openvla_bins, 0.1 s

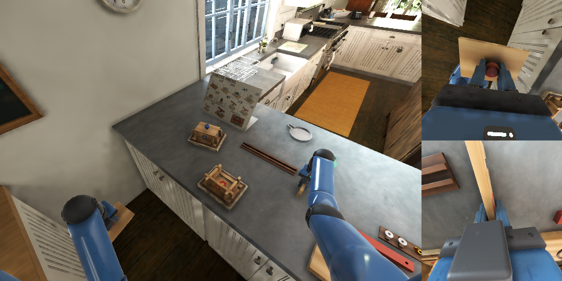R 475 230 900, -1 71 71, 77 45 -45, 22. L -378 308 661, -11 55 83, 51 -68 52, 29. Base. Head 0 45. Camera 829, 0 -71 -71

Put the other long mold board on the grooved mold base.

128 128 128 128 128 128 0 128 128 128 128 128 128 0 128 128 128 128 128
